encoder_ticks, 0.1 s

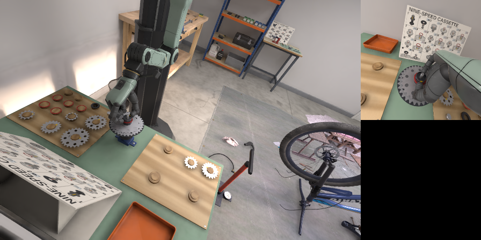R joints 48 -5 119 5 -74 23, 438 -314 126, 28 14 -95, 44 -90 0, 19, tips 22 29 129, 23 83 130, 8 53 81, -13 49 72. Torso joints 754. Base. Camera 900 -448 637, -56 48 -68, 43 87 26
2591,1993,3401,2102,1210,2306,19,22,29,129,23,83,130,8,53,81,-13,49,72,754,0,0,2048

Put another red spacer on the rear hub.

2644,1974,3385,2210,1265,2280,17,22,30,128,23,80,129,8,53,81,-13,49,72,754,0,0,2048
